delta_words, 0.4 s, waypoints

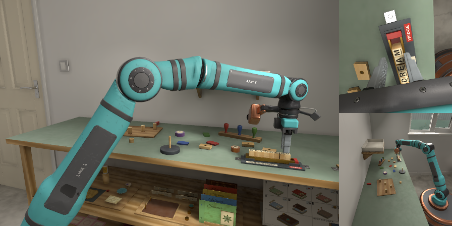R 439 298 775, 1 100 1, -32 1 -95, 34. Base. Camera 1163, 0 20 98, 100 1 0

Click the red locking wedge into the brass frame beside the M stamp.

R left 107 up 15 away 114 tipaway 3 cw 12 tipright 5 B500500500
